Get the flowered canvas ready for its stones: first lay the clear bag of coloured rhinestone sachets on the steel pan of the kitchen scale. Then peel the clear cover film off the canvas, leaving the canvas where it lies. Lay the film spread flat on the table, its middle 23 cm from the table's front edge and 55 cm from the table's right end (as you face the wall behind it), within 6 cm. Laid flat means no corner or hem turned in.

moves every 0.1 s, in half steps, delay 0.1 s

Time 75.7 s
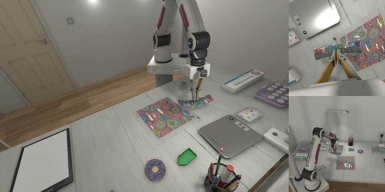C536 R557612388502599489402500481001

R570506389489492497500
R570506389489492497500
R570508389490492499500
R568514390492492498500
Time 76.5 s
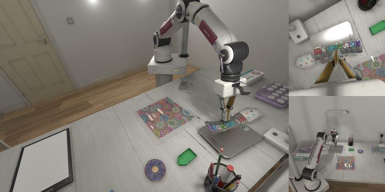C536 R579618353505598481403500474001

R511558468
R505550481
R501540490
R501526497
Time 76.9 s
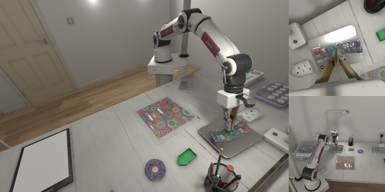C536 R581627348506598480404500473001

hold
hold
hold
hold
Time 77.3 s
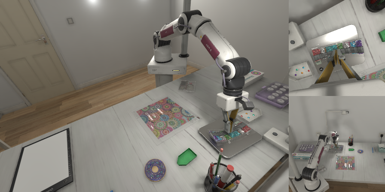C536 R581629348506598480404500473001

hold
R500500500500500500518
R500498500500500500534
R500496500
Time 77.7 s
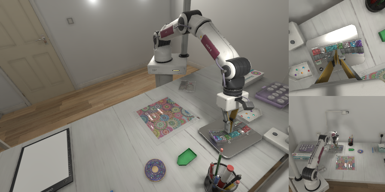C536 R581629348506598480404500473001

R500494500
R499492503
R499486503
R498466508
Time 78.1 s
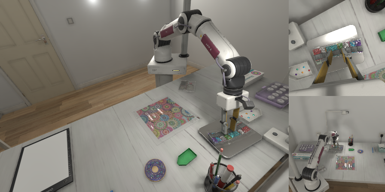C536 R581628348506598480404500473036

R496448509
R496452509
R497472507
hold
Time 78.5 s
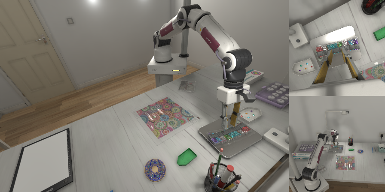C536 R581621349506598479404500473036

hold
hold
R478488525500500500484
R456476551
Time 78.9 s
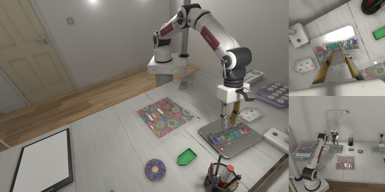C536 R580621350506598480404500473036

R429466572501504502500
R412470578503508501500
R393480578506512501500
R379494570509518499500
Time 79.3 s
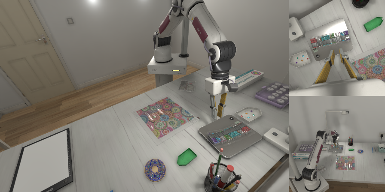C536 R569616360506598479403500475020

R375502563510520501500
R371508558512522500500
R371508558510522501500
R370510556510524501500
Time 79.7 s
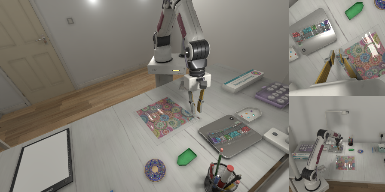C536 R548616371504599484401502486020

R370508556510524501500
R370510556511524503500
R370508556510522501500
R372508555510522501500
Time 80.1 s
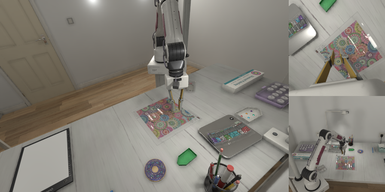C536 R526617380502599488400502500020

R370510556510522501500
R372508555510524501500
R371510558510524501500
R370508556510524501500
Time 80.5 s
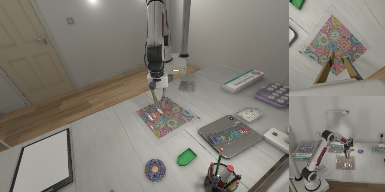C536 R505619389501600493401502513020

R377516555510520501500
R385526550508518502500
R401540545506512501500
R416550535504508502500
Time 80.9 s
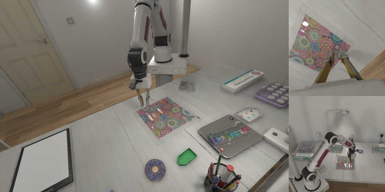C536 R485622398501600498403501525020

R430558531
R439562526
R452554520
hold
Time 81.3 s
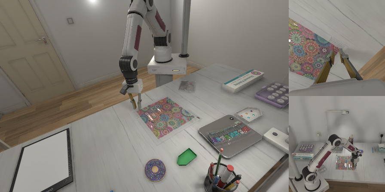C536 R473631403500600499404501527020

R487514506
hold
hold
hold
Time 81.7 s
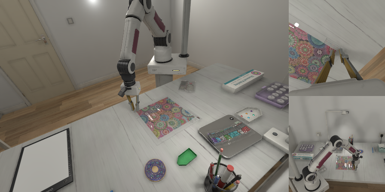C536 R470634404500600499404500527020

R496504500
R491510501
R491512501
R494512499
R497506499
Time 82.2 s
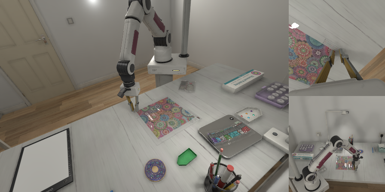C536 R469636404500600500404500527020

hold
hold
R500500500
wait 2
R500502500
R501504502
R499506503
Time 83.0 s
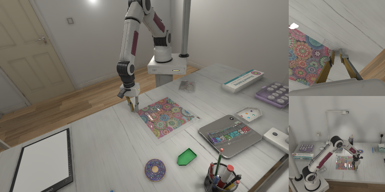C536 R469636404500600499404500527020

R499506503
hold
R500502500
hold
hold
